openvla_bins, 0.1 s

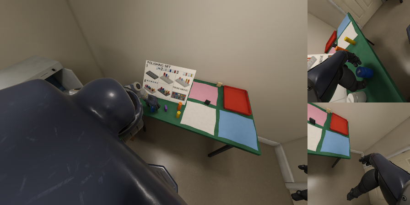R 485 261 337, 0 61 79, 79 -49 38, 96, tips 15 -12 123, 21 106 124, 4 106 125, -13 107 122, -28 104 102. L -8 38 835, 7 45 89, -94 -26 21, 50, tips 15 -14 124, 24 -79 126, 7 -79 125, -10 -41 66, -22 -39 60. Base. Head 52 52. Camera 737, 0 -61 -79

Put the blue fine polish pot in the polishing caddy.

128 128 128 128 128 128 255 128 128 128 128 128 128 128 128 128 128 128 128 128 128 128 128 128 128 128 128 128 129 128 126 128 128 130 129 128 130 128 128 128 128 128 128 128 128 128 128 128 128
